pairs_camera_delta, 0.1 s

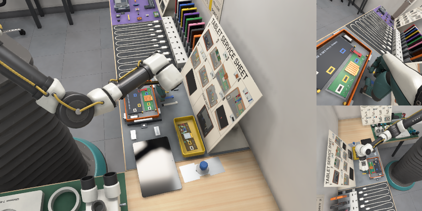R 9 -40 1025, 2 64 77, -18 -75 63, 6, tips 18 32 106, 18 62 108, 7 43 74, -10 40 66, -22 39 59. Base. Camera 1541, -2 -64 -77

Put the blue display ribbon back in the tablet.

position x=+3 y=+8 z=+10 rotation rx=+0.0 ry=-1.0 rz=-1.1 grip=-1 thumb thumb_x=+0 thumb_y=+0 thumb_z=+0 index index_x=+0 index_y=+0 index_z=+0 middle middle_x=+0 middle_y=+0 middle_z=+0 ring ring_x=+0 ring_y=+0 ring_z=+0 little little_x=+0 little_y=+0 little_z=+0
